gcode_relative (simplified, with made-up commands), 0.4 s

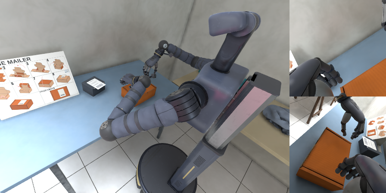R 483 -145 151, -5 -8 -100, 17 98 -9, 58, tips 15 10 124, 21 83 125, 4 84 125, -13 84 122, -28 85 109. L 503 72 131, 36 -12 -93, -93 8 -37, 22, tips 15 -29 124, 21 -65 125, 4 -67 125, -12 -68 122, -27 -70 109. Base. Camera -30 614 703, 43 -62 -65, -73 -67 15

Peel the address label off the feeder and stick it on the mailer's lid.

T1 G91 G1 X-28.3 Y-21.1 Z10.3 A-4.5 B-2.6 C-2.0 S58.3
T2 G91 G1 X56.6 Y71.7 Z-3.8 A2.0 B-12.2 C12.6 S25.9
T2 M100 (thumb) -0.1 4.0 0.9
T2 M100 (index) 0.0 -2.7 0.5
T2 M100 (middle) 0.0 -0.2 0.2
